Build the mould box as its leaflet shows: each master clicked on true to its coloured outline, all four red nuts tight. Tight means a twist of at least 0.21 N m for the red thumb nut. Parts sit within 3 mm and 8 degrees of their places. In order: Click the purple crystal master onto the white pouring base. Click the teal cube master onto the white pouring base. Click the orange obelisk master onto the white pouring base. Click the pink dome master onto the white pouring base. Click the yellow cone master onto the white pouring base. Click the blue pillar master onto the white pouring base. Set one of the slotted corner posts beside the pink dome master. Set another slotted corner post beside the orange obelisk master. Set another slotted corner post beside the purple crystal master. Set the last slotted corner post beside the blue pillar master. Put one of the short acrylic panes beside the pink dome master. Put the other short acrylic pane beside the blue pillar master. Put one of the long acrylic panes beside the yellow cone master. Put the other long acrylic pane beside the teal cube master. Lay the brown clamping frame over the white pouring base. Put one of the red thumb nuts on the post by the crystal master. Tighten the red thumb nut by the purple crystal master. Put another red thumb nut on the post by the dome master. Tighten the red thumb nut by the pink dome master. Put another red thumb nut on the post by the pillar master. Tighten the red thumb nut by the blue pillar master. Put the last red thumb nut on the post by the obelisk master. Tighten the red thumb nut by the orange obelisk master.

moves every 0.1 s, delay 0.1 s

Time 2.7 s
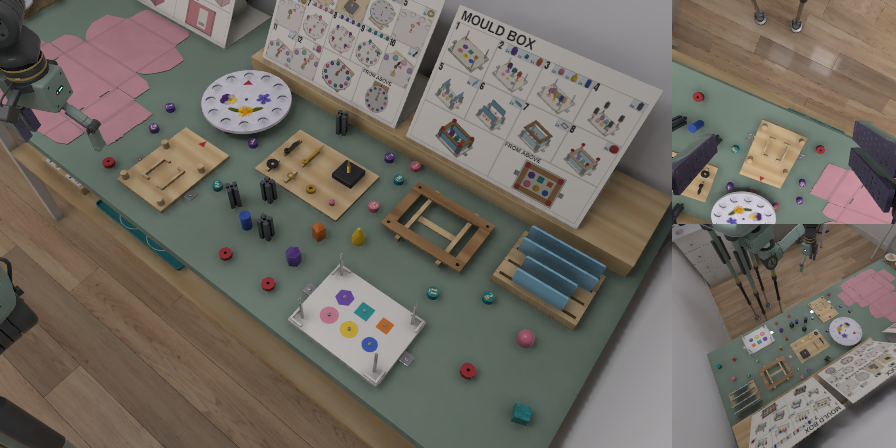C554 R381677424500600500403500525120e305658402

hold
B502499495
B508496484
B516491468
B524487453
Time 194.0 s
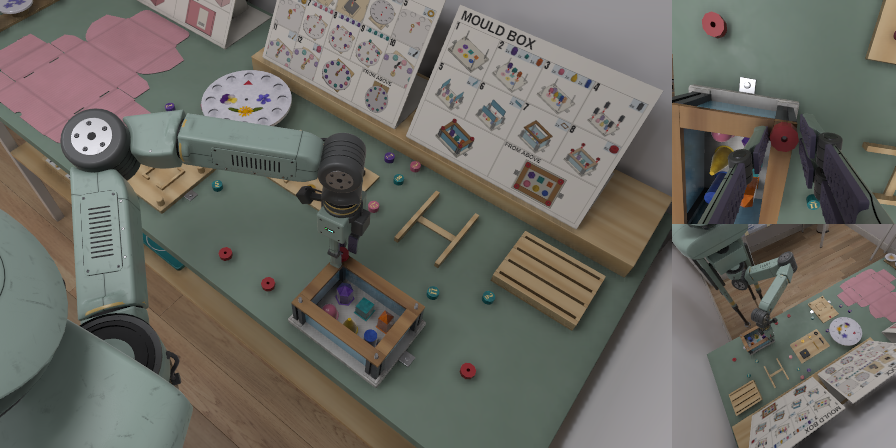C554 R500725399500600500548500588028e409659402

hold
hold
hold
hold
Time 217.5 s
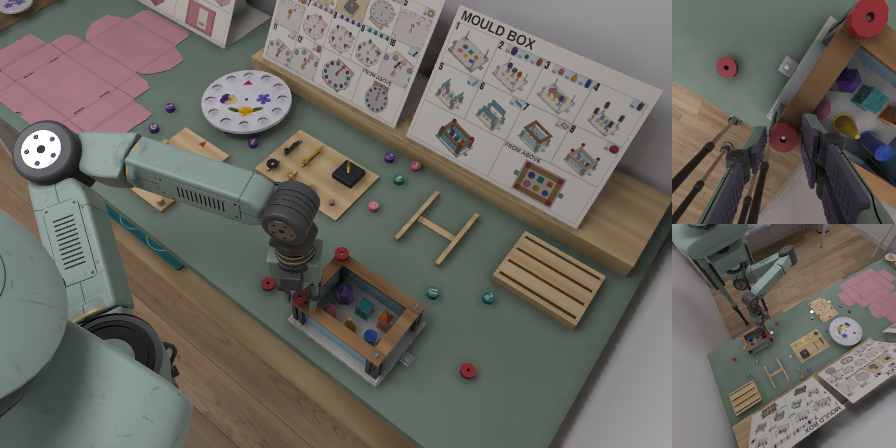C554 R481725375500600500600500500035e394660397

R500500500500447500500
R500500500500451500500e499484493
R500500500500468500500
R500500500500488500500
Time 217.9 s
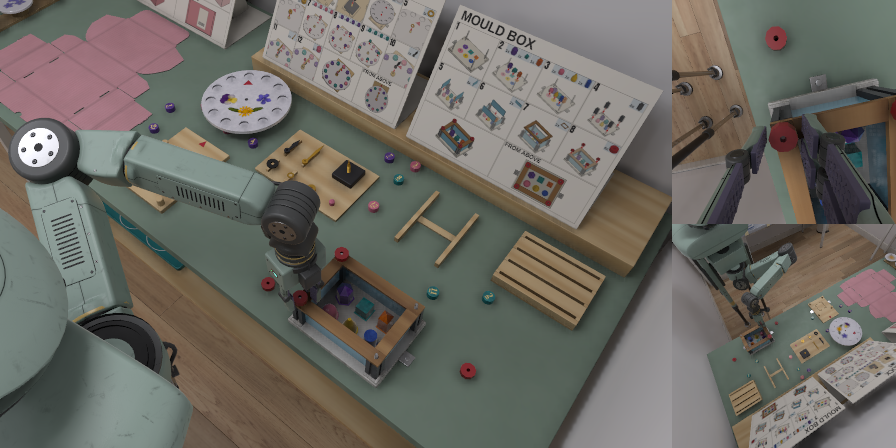C554 R481725375500600500573500569035e394656395

hold
R500500500500500500465
hold
hold
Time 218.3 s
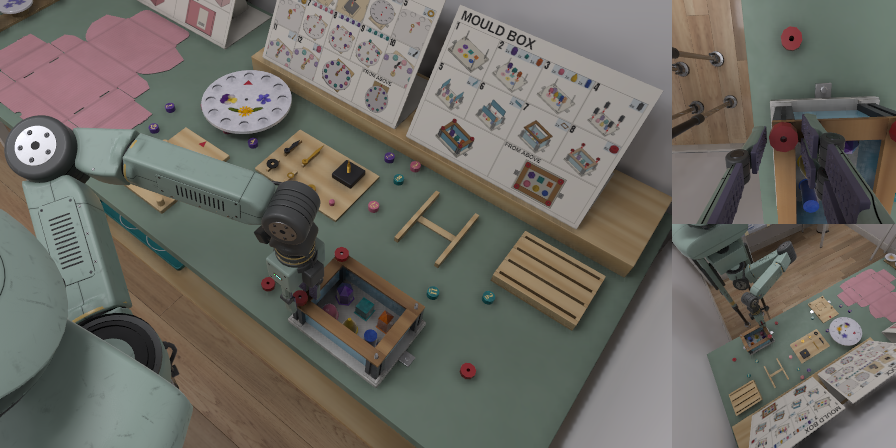C554 R481725375500600500565500576034e394655395

hold
hold
hold
hold
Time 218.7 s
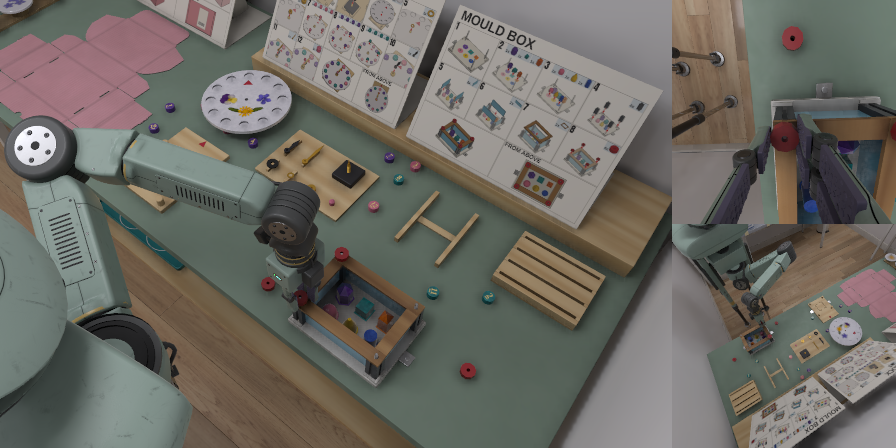C554 R481725375500600500565500576025e394655395

hold
hold
hold
R500500501500523500500
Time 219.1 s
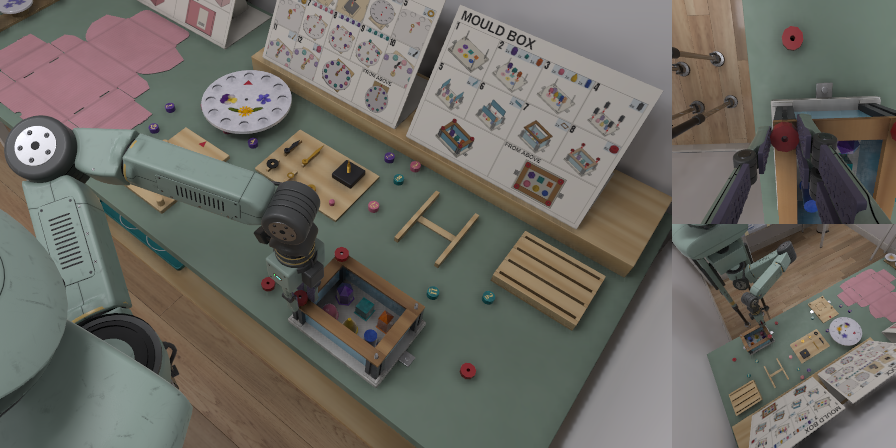C554 R481725375500600500565500576025e394655395

R500500501500546500500
R501500501500556500500e501528512
R501500501500557500500
R501500501500558500500
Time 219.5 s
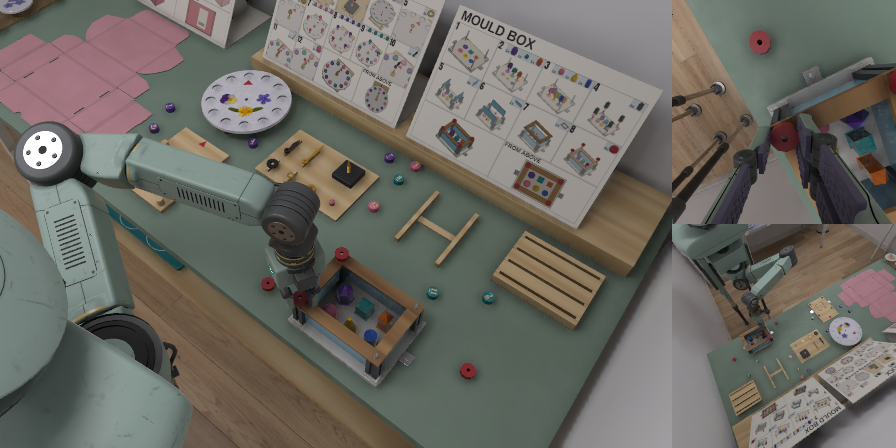C554 R481725375500600500594500533025e394662398

R501499501500557500500
R501499501500558500500e505527509
R502499501500557500500
R502499500500557500500e505512504
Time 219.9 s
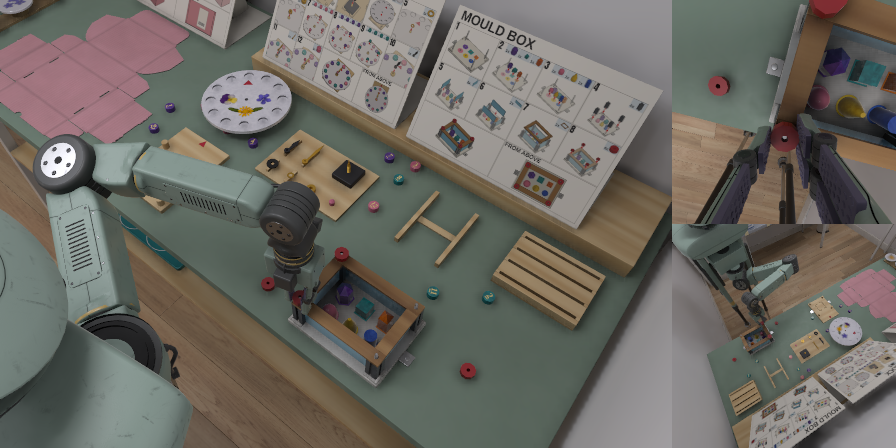C554 R481725375500600500588500452025e395673401

R502499500500557500500e502502501
R502499500500557500500e503503501
R502499500499557500500e501498500
R502499500499558500500
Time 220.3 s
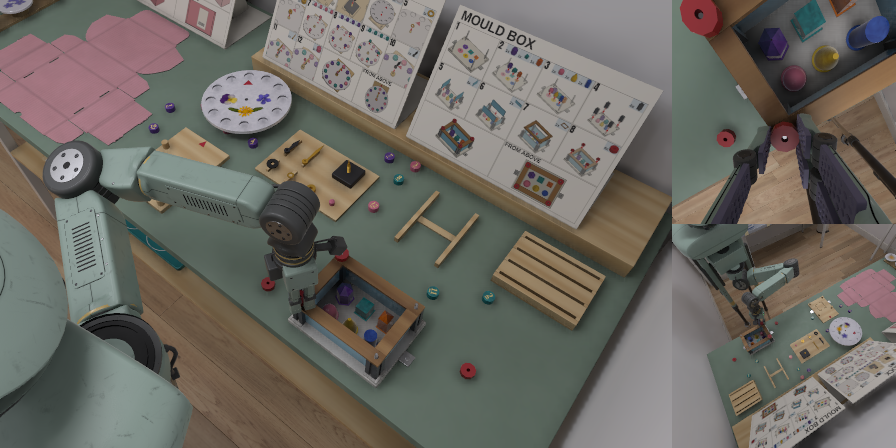C554 R481725376500600500524500403025e396677403

R501499499500557500500e500498500
R501499499499557500500
R501499499499557500500e500499500
R501499499499556500500e500499500
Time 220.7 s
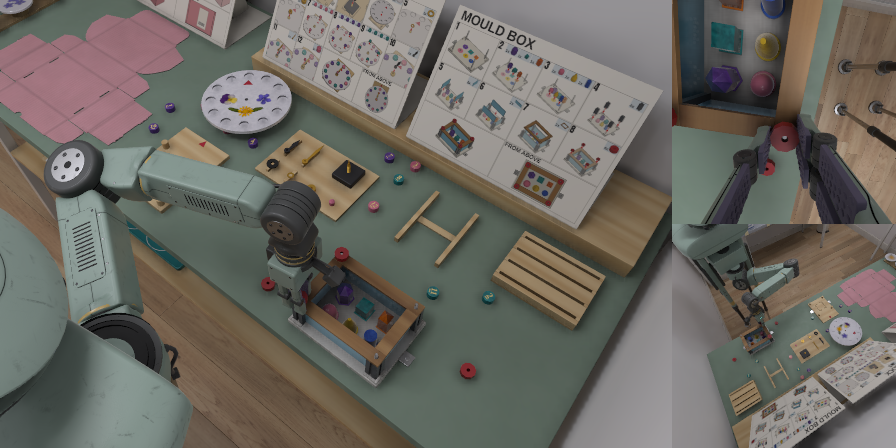C554 R481725376500600500443500418025e396678403

R501499499499557500500e499495499
R501499499499557500500e499499500
R500499499499556500500e501502500
R500499499499556500500e500498499
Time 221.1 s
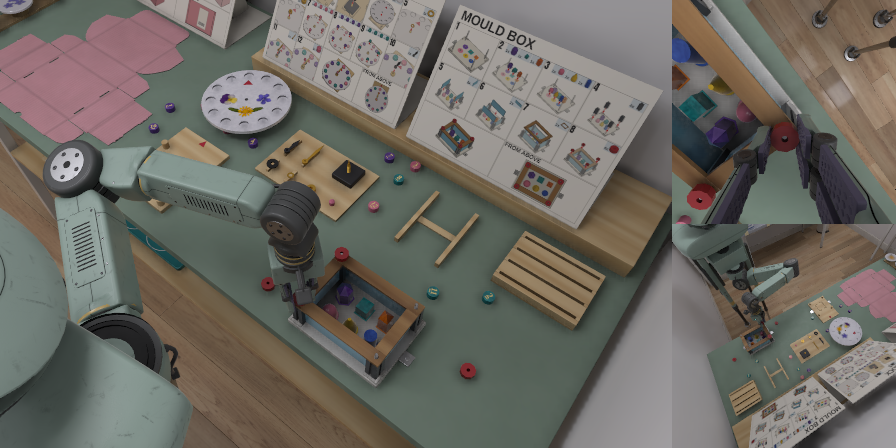C554 R481725376500600500401500488025e396677402

R500499499500557501500
R500499499500556501500e501499501
R500499499500557501500e502500501
R500499500500557500500e500497499
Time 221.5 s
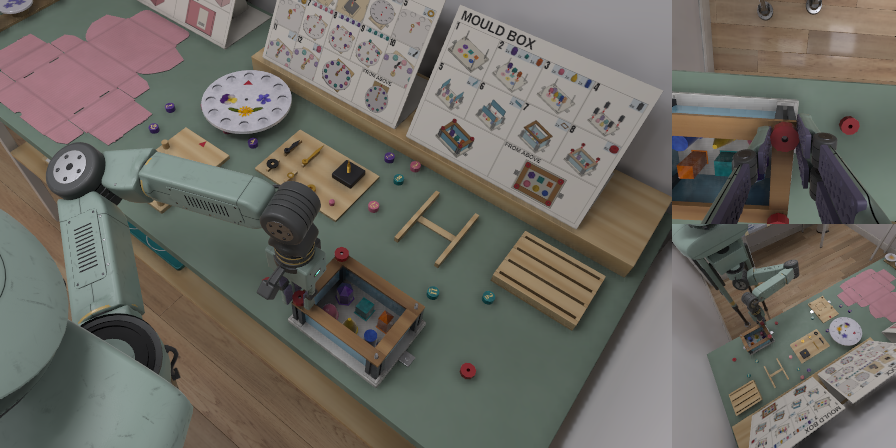C554 R481725376500600500424500565025e396677403

R500499500500555500500e499500500
R500499500500546501500
R500499500500533501510
R500499500500518500500
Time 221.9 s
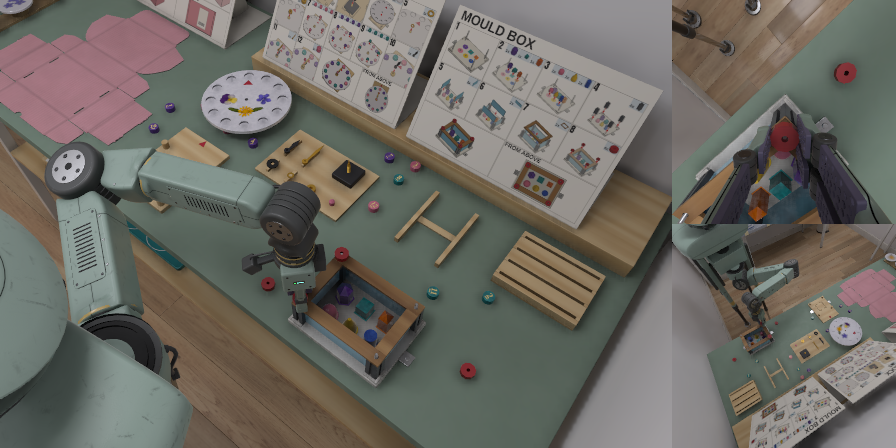C554 R481725375500600500490500600025e396678403

hold
hold
hold
R500500500
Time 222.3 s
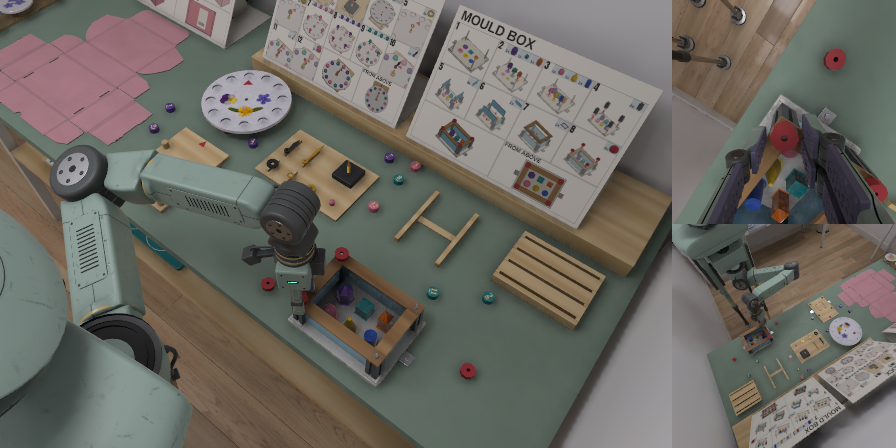C554 R481725375500600500506500600035e397680403

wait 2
R500500500500478500500
R500500500500455500500
R500500500500446500500e494474493
R500500500500446500500
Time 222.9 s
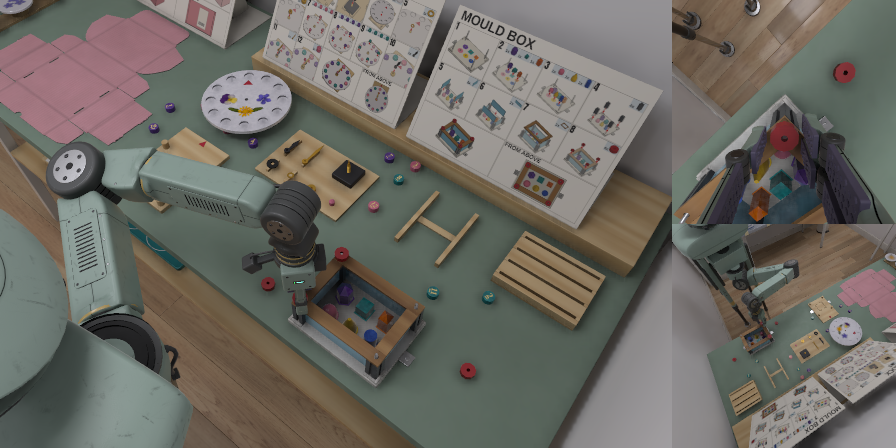C554 R481725375500600500475500597035e396677403

R499500500500446500500
R500500500500446500500
R500499500500445500500
R500499500500446499500
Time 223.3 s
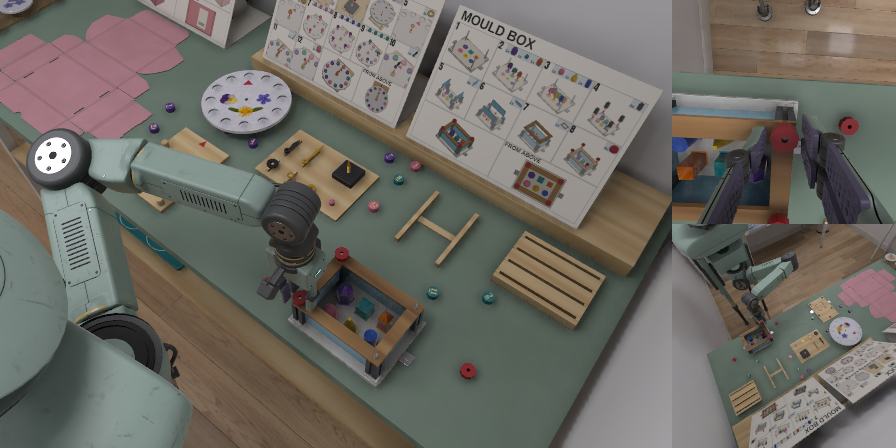C554 R481725375500600500412500548035e395666399

R500500501500445499500e497491495
R500500500500446500500e499500500
R500500500500447500500e500504502
R500500500500446500500e499500500
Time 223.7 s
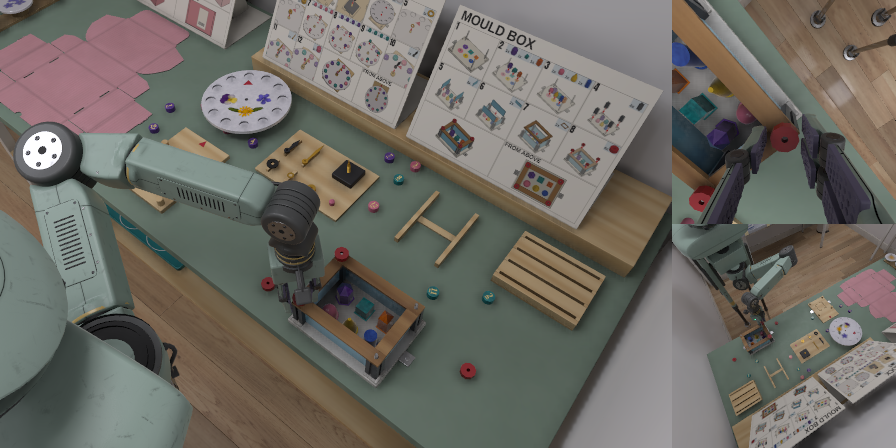C554 R481725375500600500405500470035e394661397

R500500500500445500500e500502501
R500500500500446500500e500498499
R500500500500445500500e500501500
R500500500500445500500e499498499
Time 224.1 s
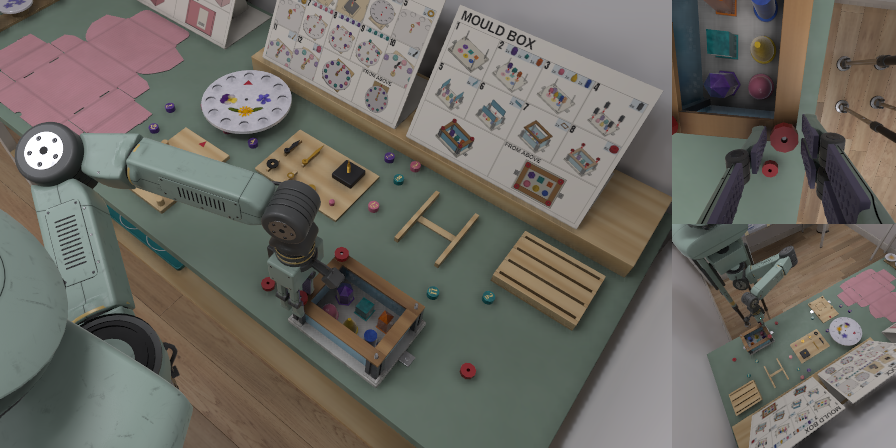C554 R481725376500600500455500411035e394661397

R500500500500446500500e500500500
R500500500501445500500e500499500
R500500500501446500500e500502501
R500500500500445500500e500498499
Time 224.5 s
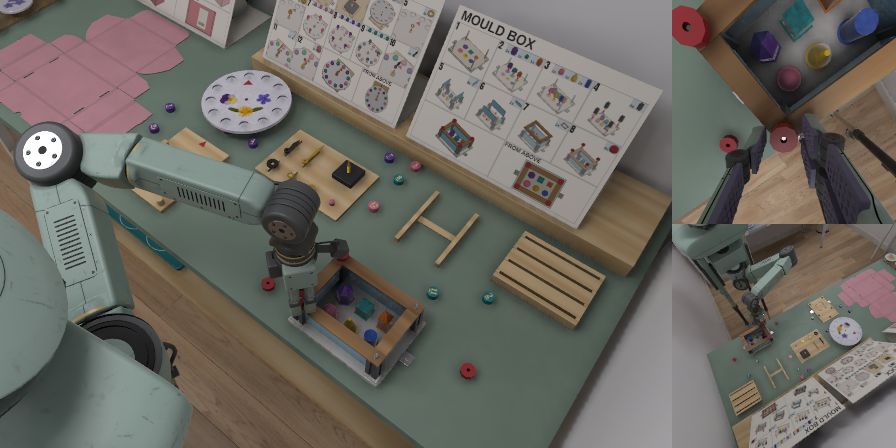C554 R481725375500600500534500406035e394660397

R500500500500445500500e500502501
R500500500500446500500e500498499
R500500500500446500500e500500500
R500500500500444500500e499497499
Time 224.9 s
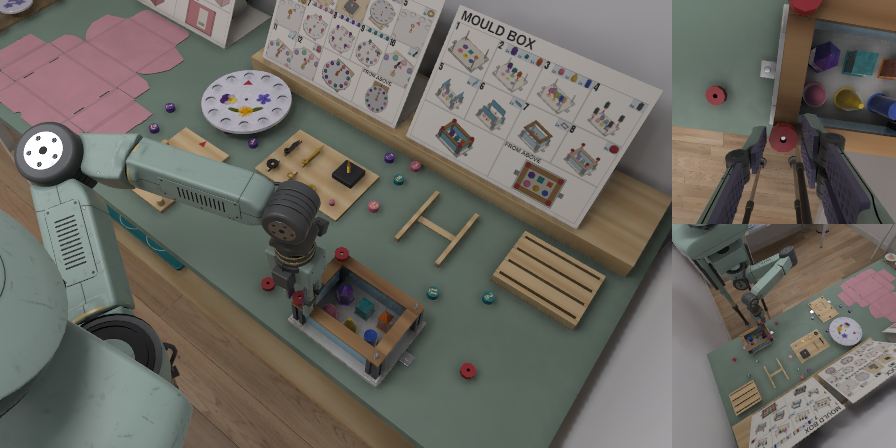C554 R481725375500600500591500459035e394660397

R500500500500444500500e500500500
R500500500500446500500e500498499
R500500500500446500500e500502501
R500500500500450500500
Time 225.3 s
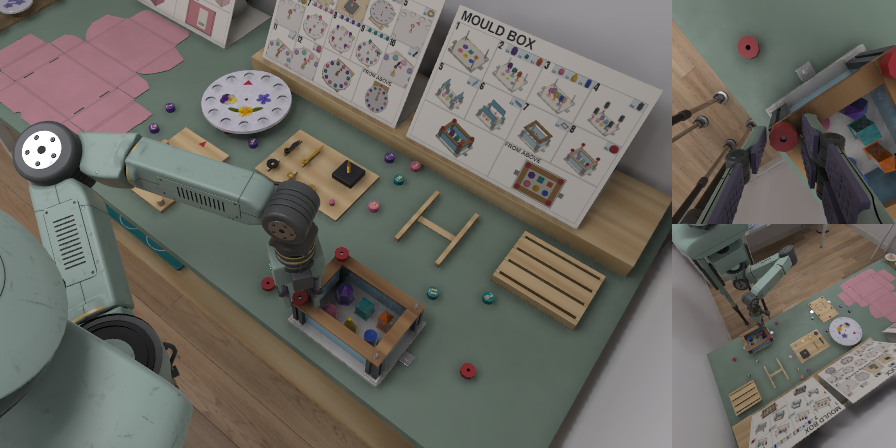C554 R481725375500600500592500539035e393660397

R500500500500469500500e500493497
hold
hold
R500500500500500500465
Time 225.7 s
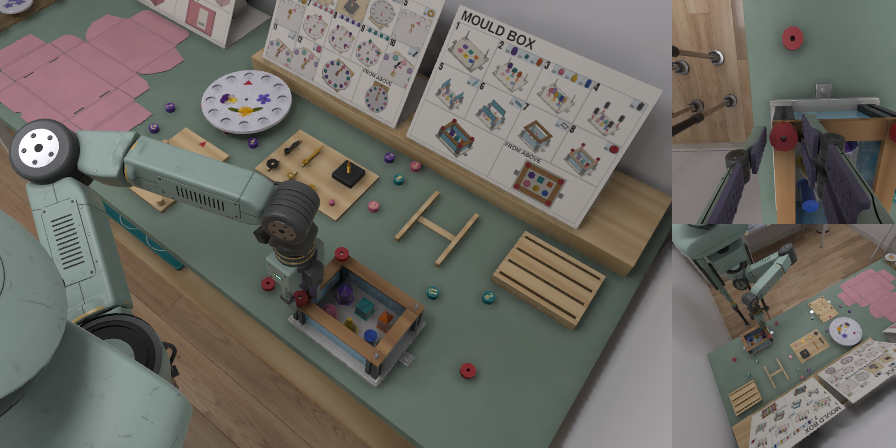C554 R481725375500600500564500577035e393658396

hold
hold
hold
hold
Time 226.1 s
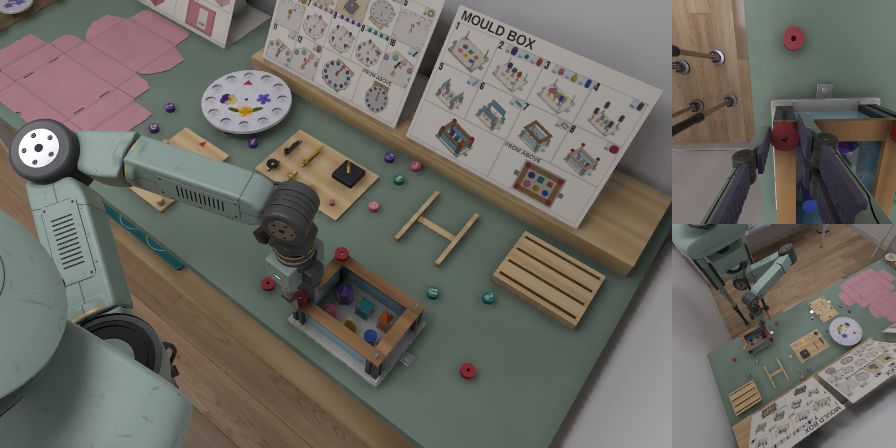C554 R481725375500600500564500577026e393658396

hold
hold
hold
hold
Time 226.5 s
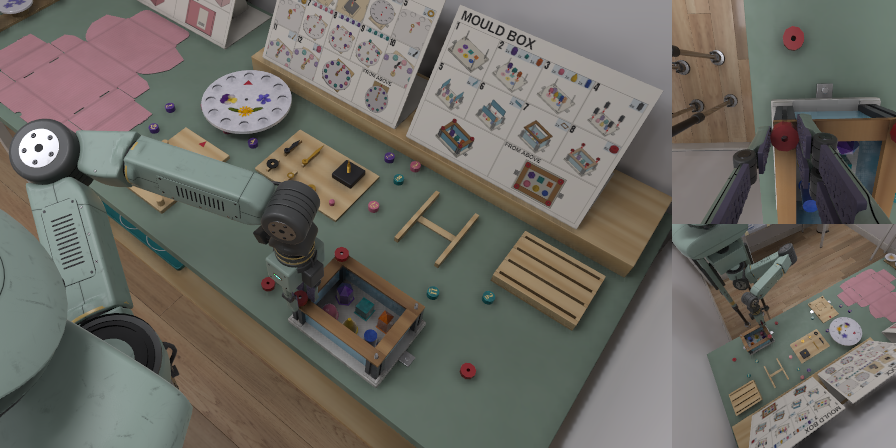C554 R481725375500600500564500577025e393658396

hold
R500500501500522500500
R500500501500544500500
R501500501500552500500
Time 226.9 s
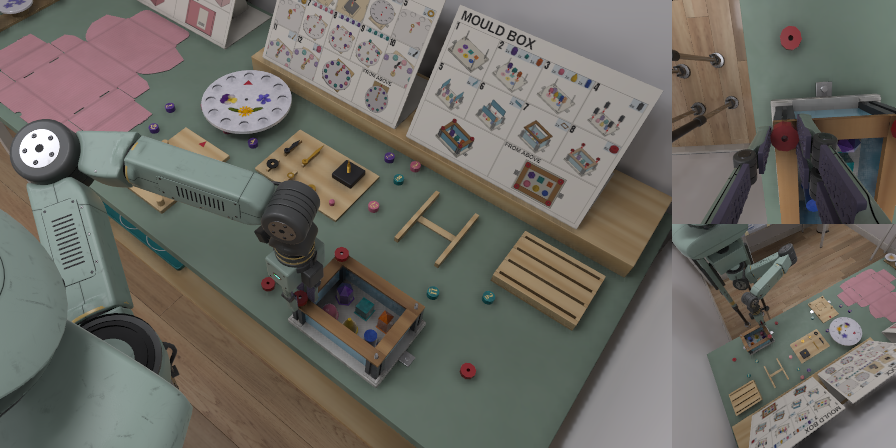C554 R481725375500600500573500568025e393660397

R501500501500554500500e503526510
R501500501500554500500
R501500501500554500500
R501500501500553500500
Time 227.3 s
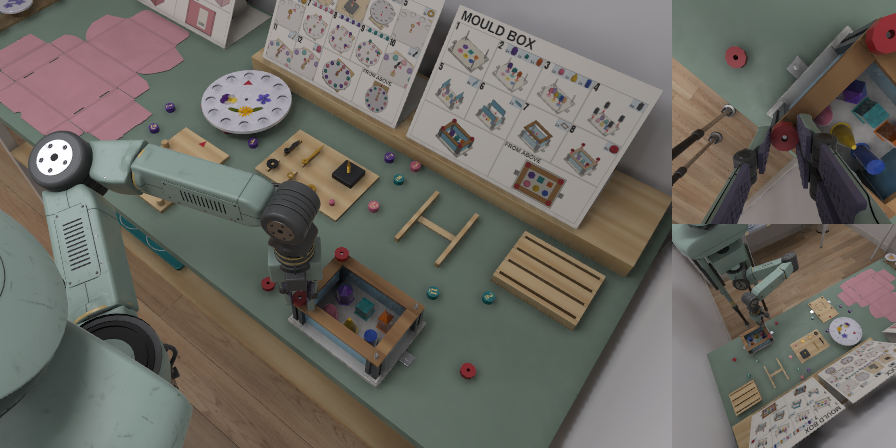C554 R481725375500600500600500497025e395670400

R501500501500554500500
R502500500500555500500e503508503
R502500500500554500500
R502500500499553500500e500501501
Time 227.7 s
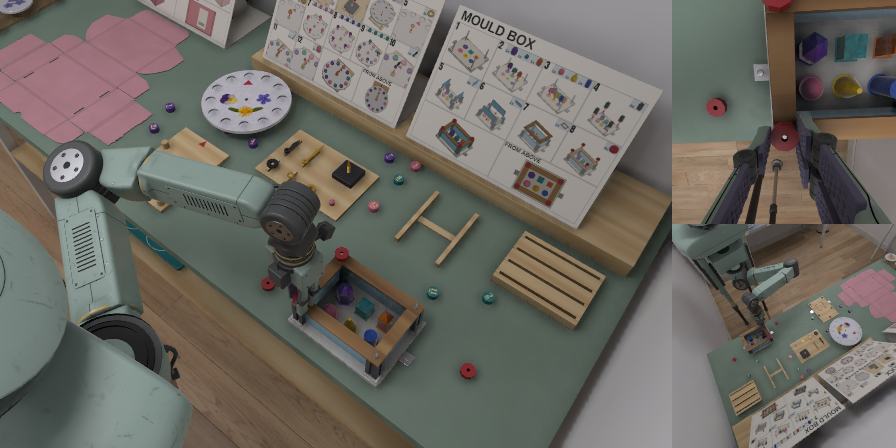C554 R481725375500600500568500427025e396676402

R502500500499554500500e500498500
R501500500500554499500e500500499
R501500499499553499500e498499499
R501500499499553500500
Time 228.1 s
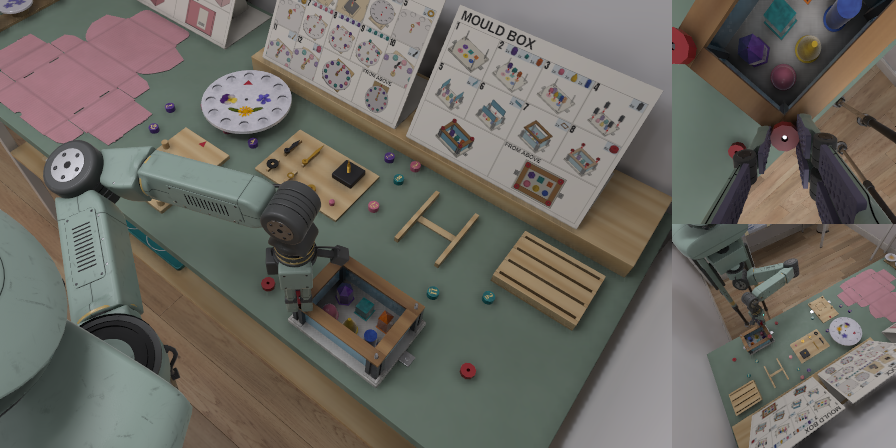C554 R481725376500600500497500400025e396677402

R501499499499554500500e500499500
R501499499499554500500e500499500
R501499499499554500500e502504501
R501499499499554500500e501500500
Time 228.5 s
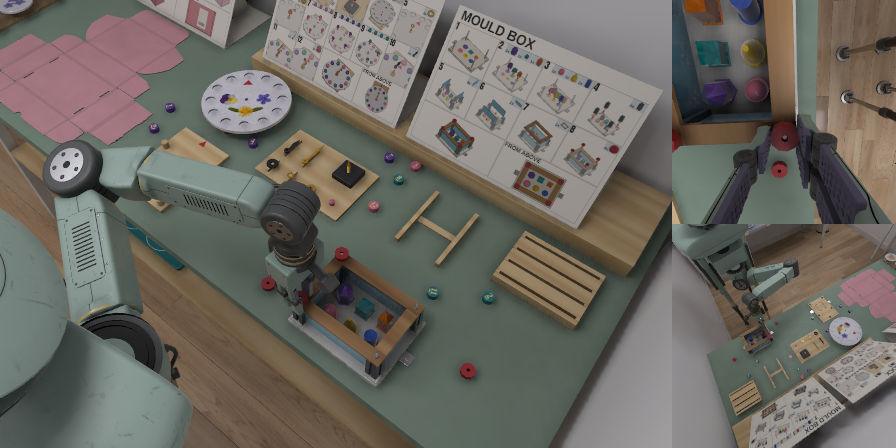C554 R481725376500600501427500431025e396676402

R501499499499553500500
R500499499500554501500e500496500
R500499499500552501500e501496500
R500499499500545501500
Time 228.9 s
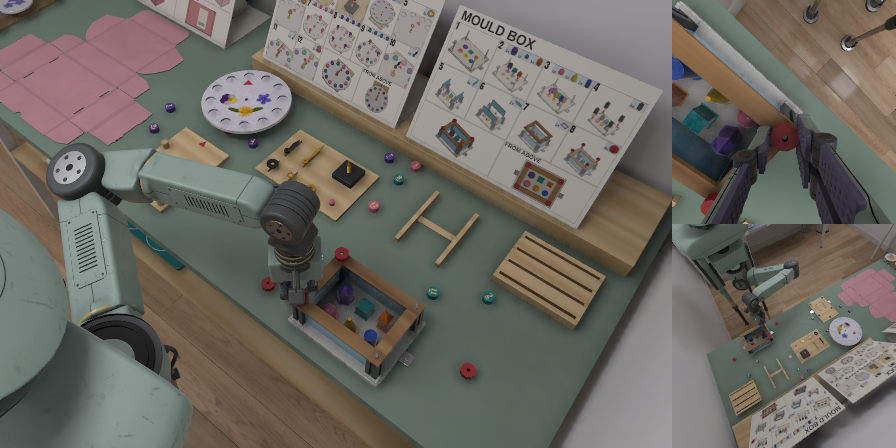C554 R481725376500600500400500502025e396677403

R500499500500534500500e501504501
R500499500500519500500
hold
Re501495499
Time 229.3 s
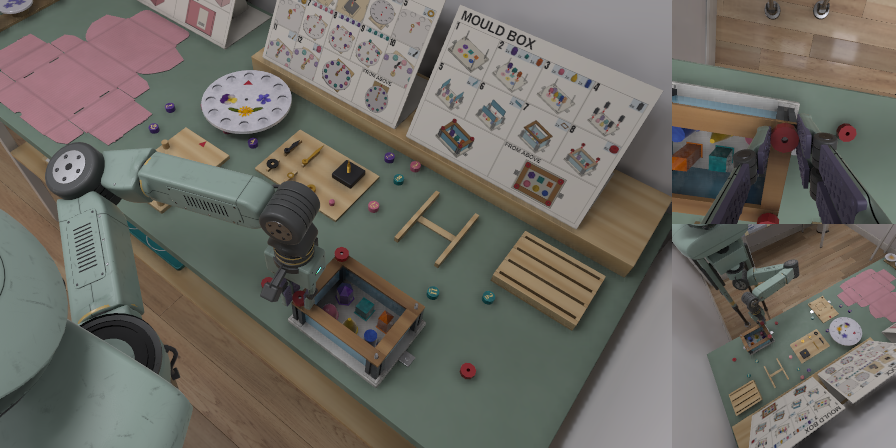C554 R481725375500600500413500549025e396678403

hold
hold
R501500501500501500514
hold
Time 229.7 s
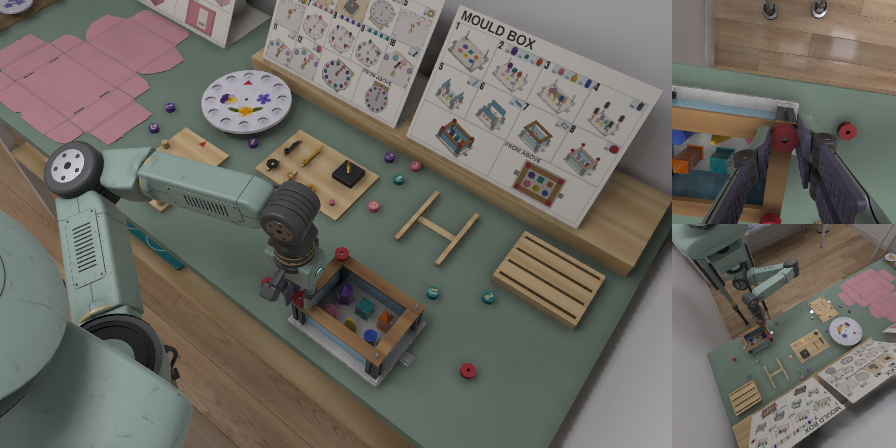C554 R481725375500600500413500550025e396677403

hold
hold
R499500500500496500500
R499500500500476500500
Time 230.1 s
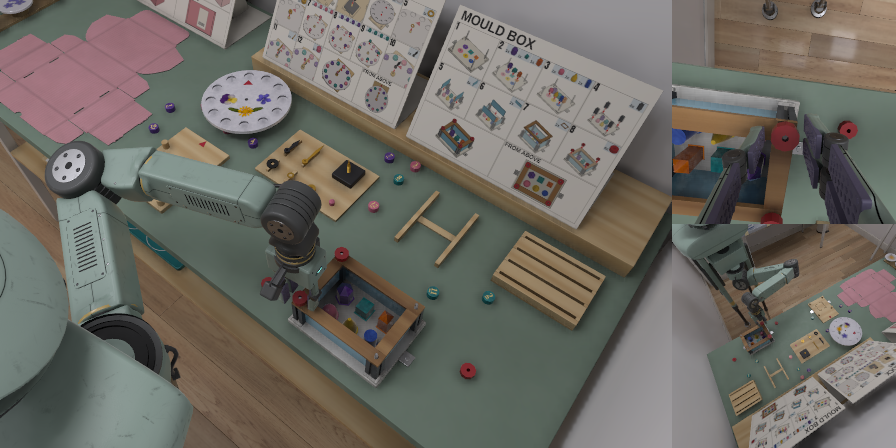C554 R481725375500600500414500551039e396677403

R500500500500456500500
R500499500500447500500
R500500500500448500500
R500500500500466500500
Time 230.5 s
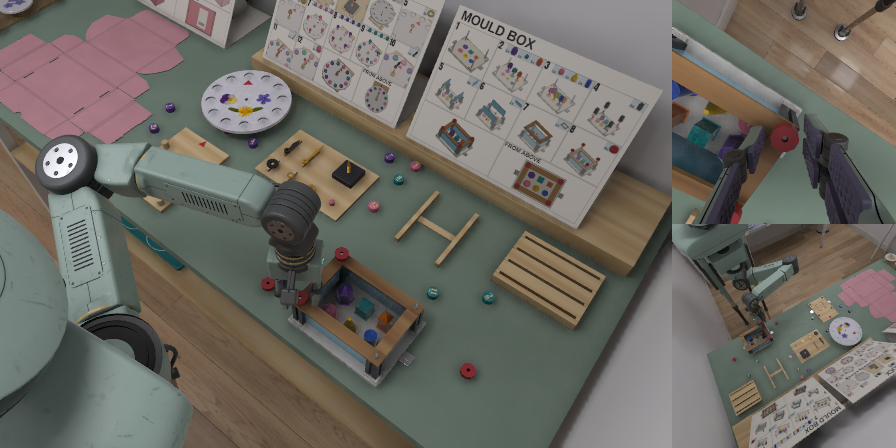C554 R481725375500600500400500499039e395671401

hold
hold
hold
R500487500
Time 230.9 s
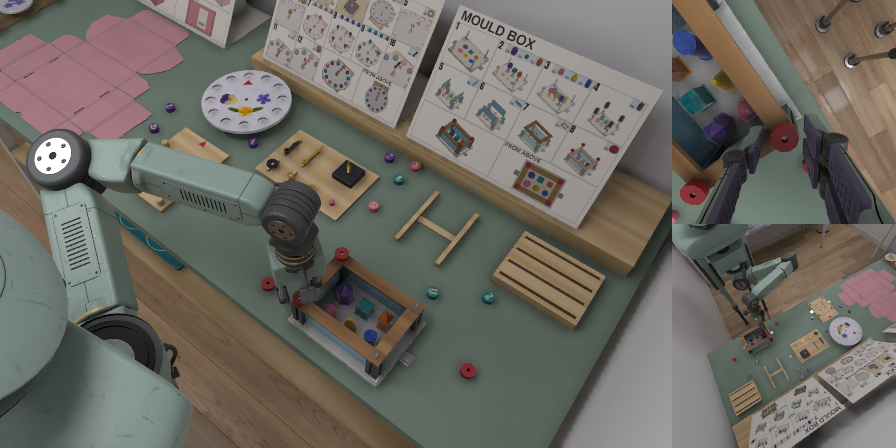C554 R481725375500600500405500470039e394667400

R499476501500499500508
R493477507500493500500
R487485513500487500500
R483494518500485500500
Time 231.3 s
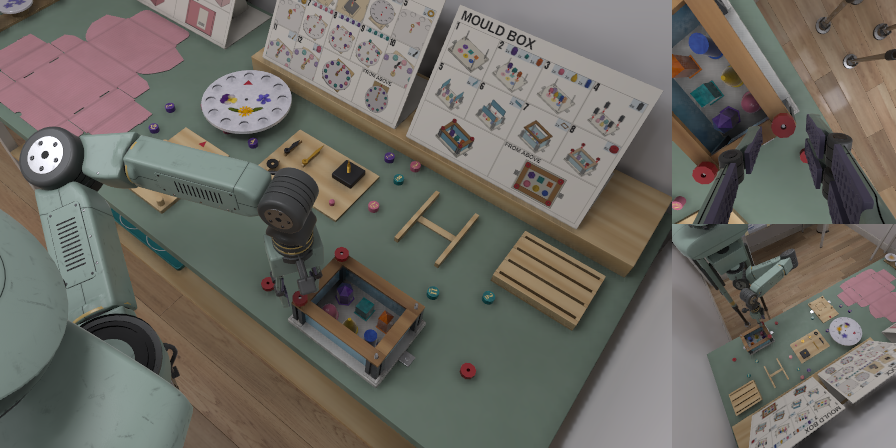C554 R480717377500600500406500466047e393664398

R481501519500485500500
R480506520500484500500
R481509520500484500500
R482511519500484501500
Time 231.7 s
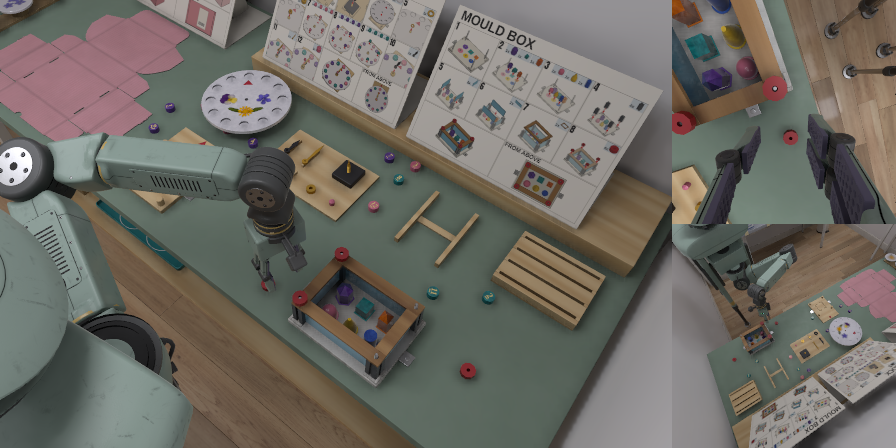C554 R472717385500600500416500445047e382665392

R483514518500484501500
R485518515501484500500
R489521512501486500500
R493528507500491500500
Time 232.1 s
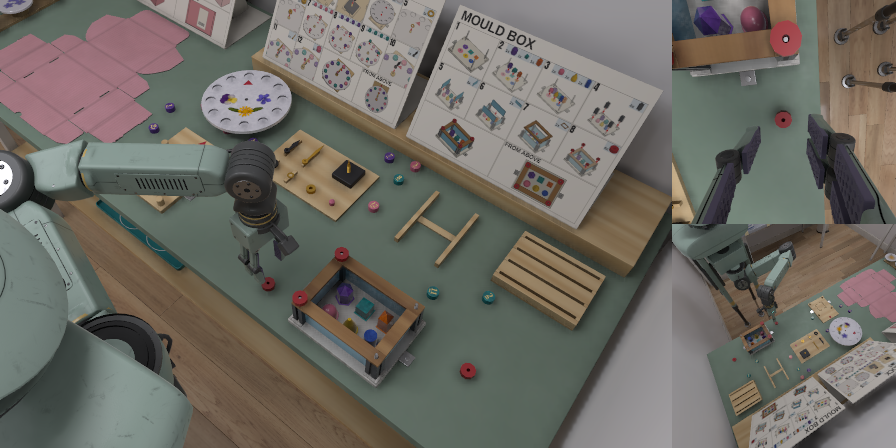C554 R465723392500600500432500427047e375667388

R498531502500497500500
R500521500
R500507500
R500500500
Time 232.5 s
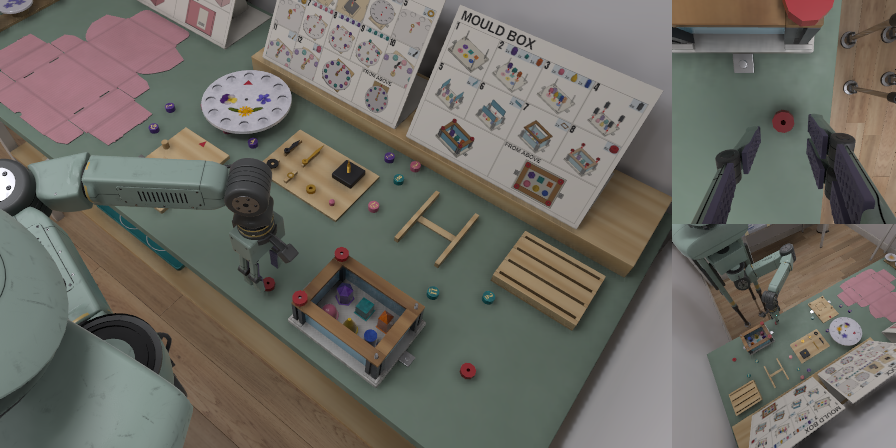C554 R463734394500600499438500422047e373672388

hold
R500501500500499500500
R500507500500496500500
R500514500500492500500
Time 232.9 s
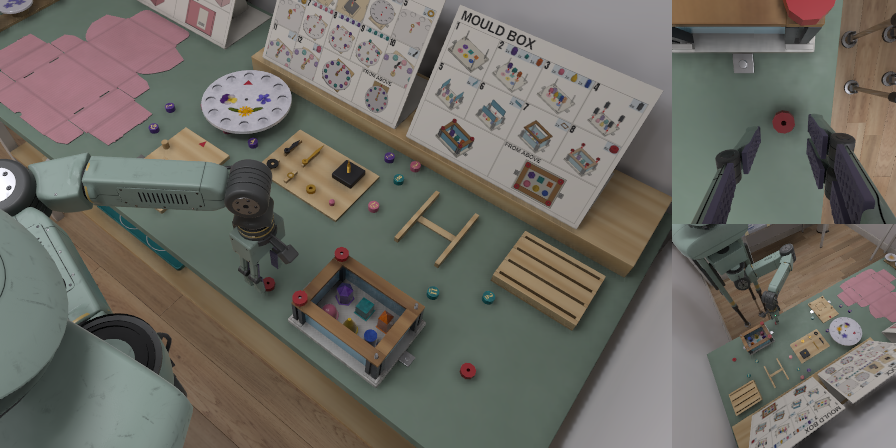C554 R463734394500600500438500421047e373672388

R500518500500491500500
R501517500500491500500
R501514499500494500500
R500511500
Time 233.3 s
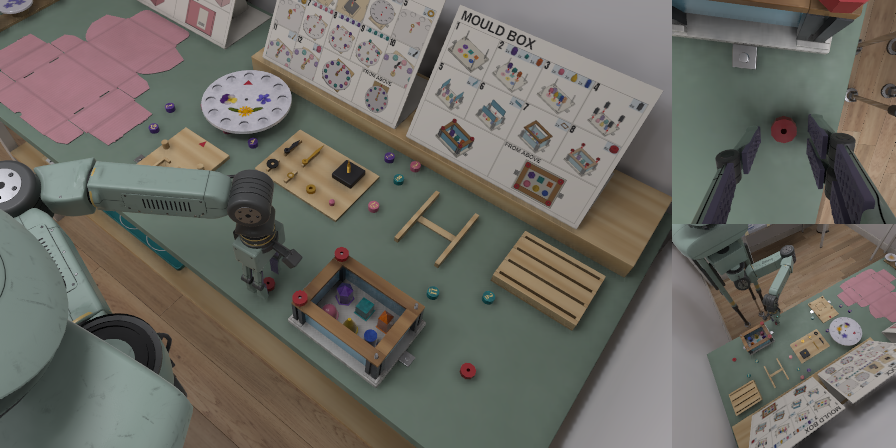C554 R463741394500600500449500414047e373674389

R500506500
hold
hold
R499500500500500500460
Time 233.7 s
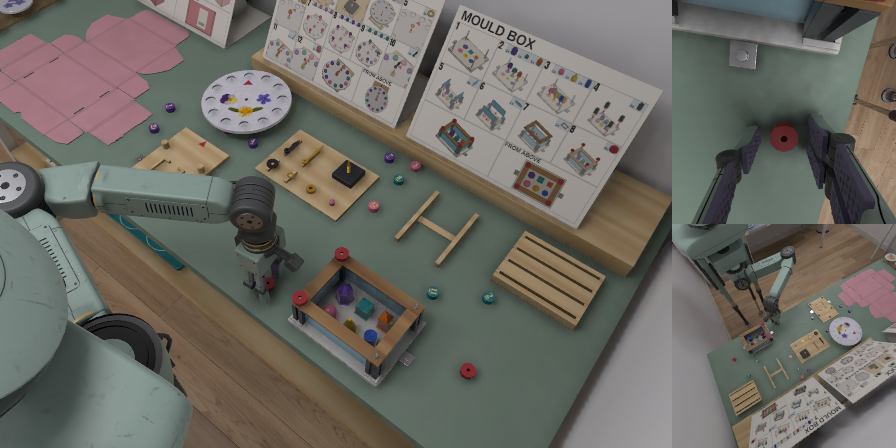C554 R463744394500600500450500413047e374675389

R499500500500500500460
R500500500500500500460
R501500500500500500460
R500500500500500500464
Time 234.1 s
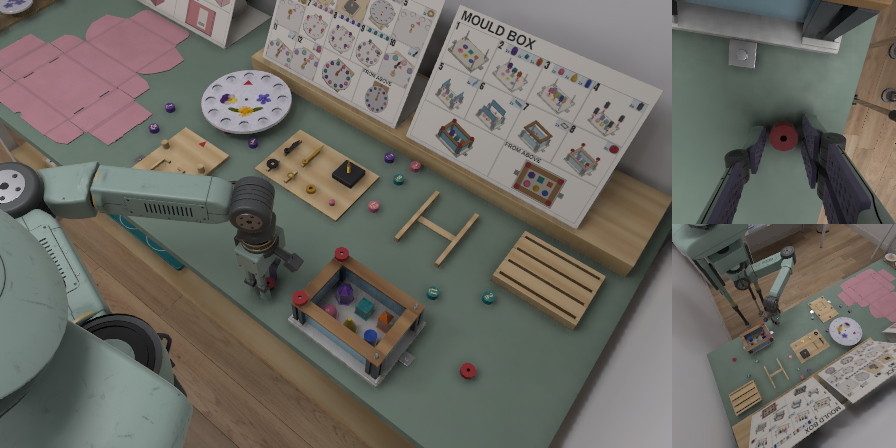C554 R463744394500600500450500413032e373675389

hold
hold
hold
hold
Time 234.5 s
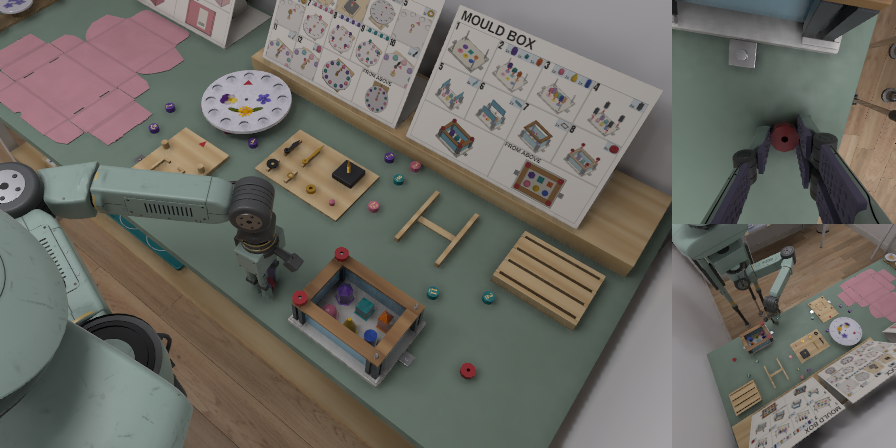C554 R463744394500600500450500413026e373675389

hold
hold
hold
R500487500
R500475500
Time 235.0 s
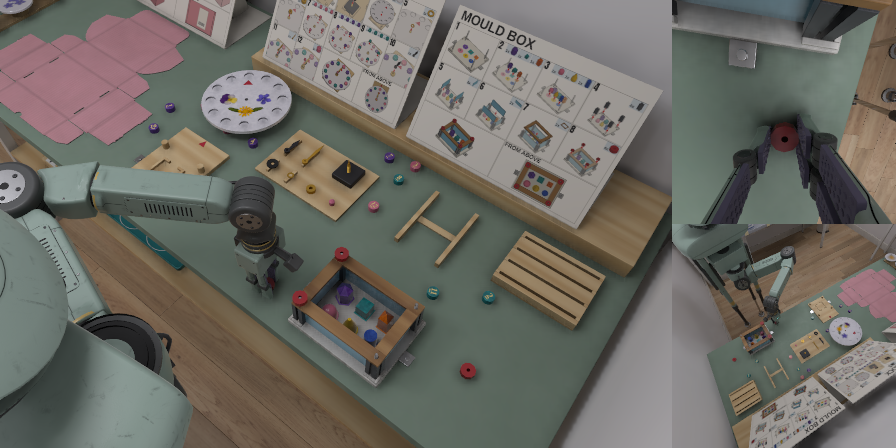C554 R463744394500600500450500413025e373675389

R500468500
R500469500
R500469500
R502470498500499500500
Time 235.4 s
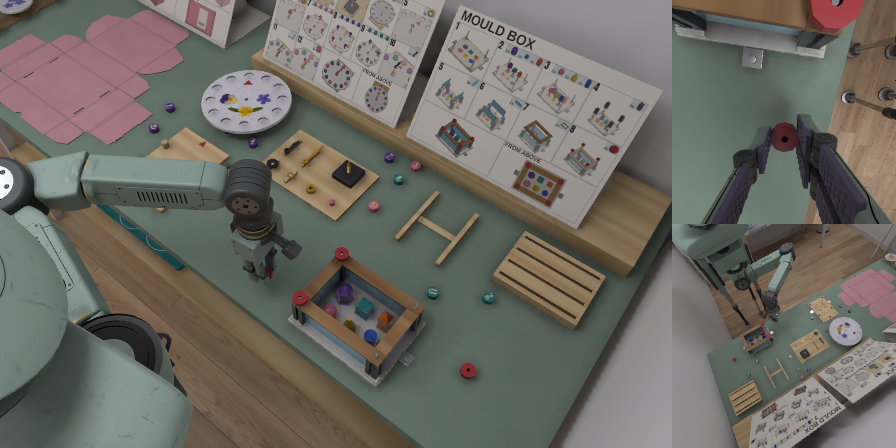C554 R463732394500600500450500413025e373669387

R513472489500493500500
R525475479500486500500
R533482472500483500500e536481516
R536489468500483500500e540491521
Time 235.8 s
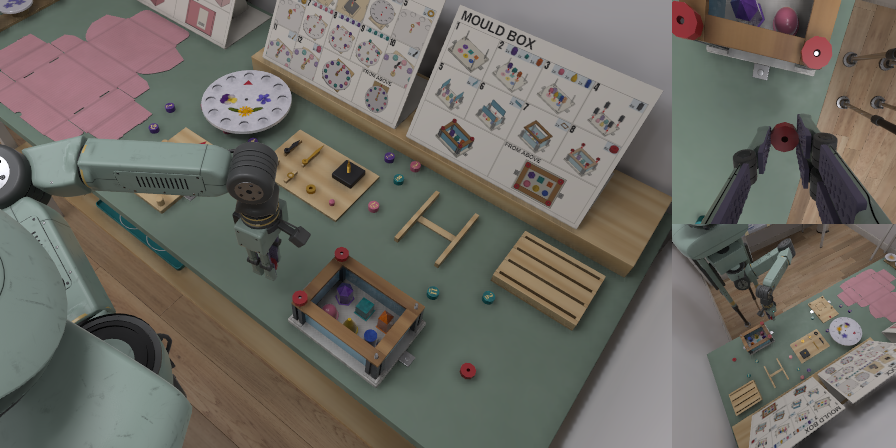C554 R469720389500600500459500409025e378661388

R537494467499483500500e544497523
R537495468499483499500e547500521
R537496468500483499500e552505521
R537496467500483499500e552500516
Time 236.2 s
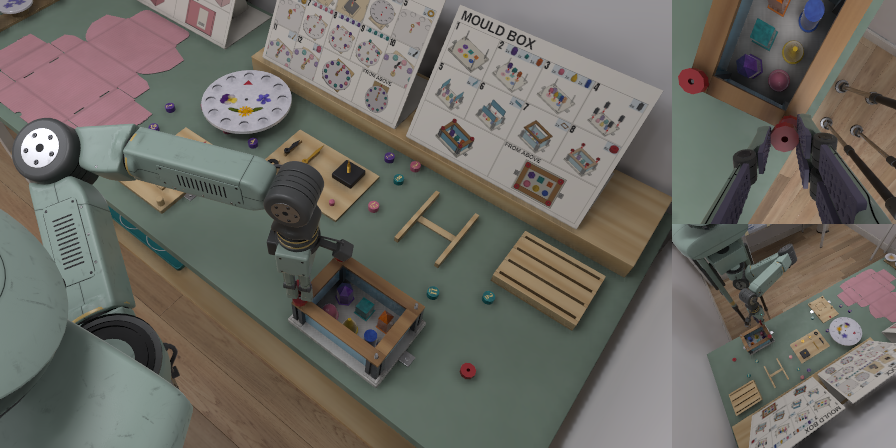C554 R485716375500600500484500401025e397658397

R538496466500483499500e556500513
R538496467500483500500e555497508
R537498468499483500500e556503505
R536499468500482499500e554501500
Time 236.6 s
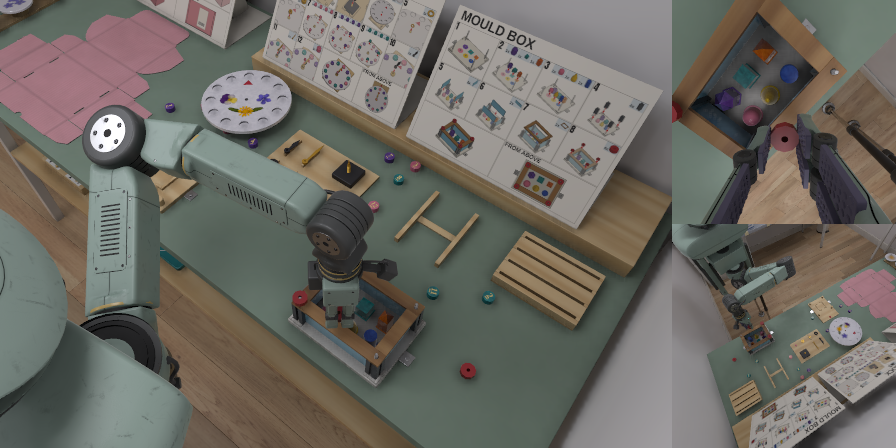C554 R501714361499600500509501400025e421657403

R529504474500482499500e543503499
R520508482500484499500e531508500
R511511490499490499500e517511502
R503512497
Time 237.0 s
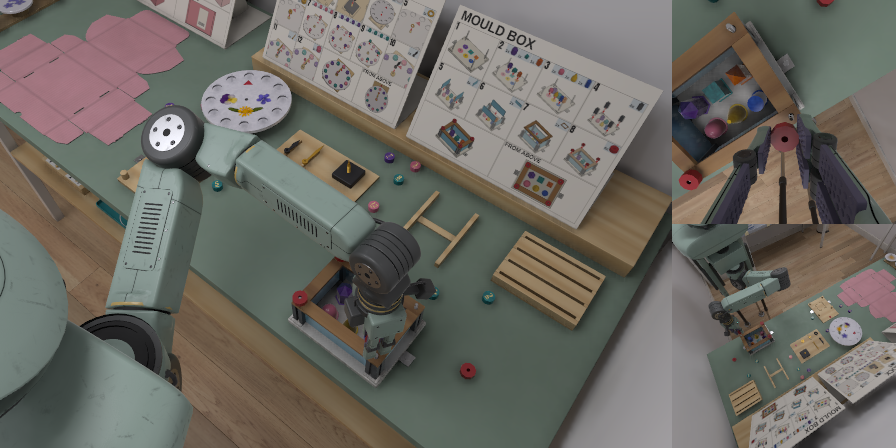C554 R513716350499600500534500406025e441659403

R500510500
R500507501
R500504500
hold
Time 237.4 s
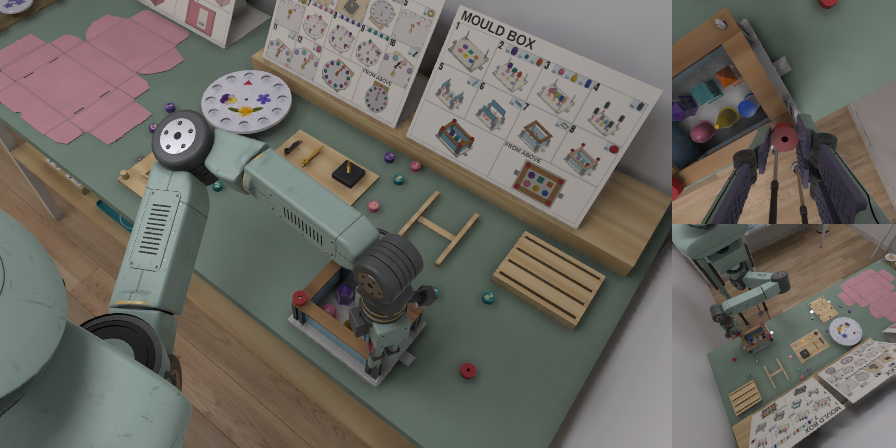C554 R514720349500600500537500407025e442662404

hold
hold
R500503501
R500505501
